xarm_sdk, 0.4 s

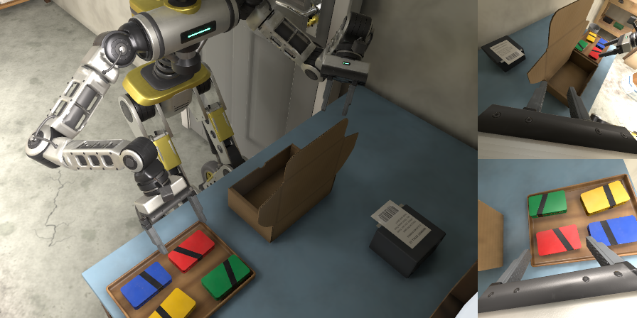R 499 -334 61, 56 7 -82, 13 -99 0, 107. L 523 111 217, 40 -65 -65, -85 -53 0, 40. Base. Camera 979 -585 889, -51 44 -74, 63 77 2
right.set_servo_cartesian([499.0, -333.8, 61.5, -179.8, -34.6, 7.2])
right.set_gripper_position(827)
left.set_servo_cartesian([522.7, 110.6, 217.3, -179.9, -49.7, -58.2])
left.set_gripper_position(309)
base.move(0.0, 0.0, 0.0)

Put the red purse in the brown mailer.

right.set_servo_cartesian([523.6, -329.9, 25.5, -179.9, -34.7, 7.2])
left.set_servo_cartesian([522.8, 110.1, 217.4, -180.1, -49.7, -58.0])
base.move(-0.2, 0.0, 0.0)
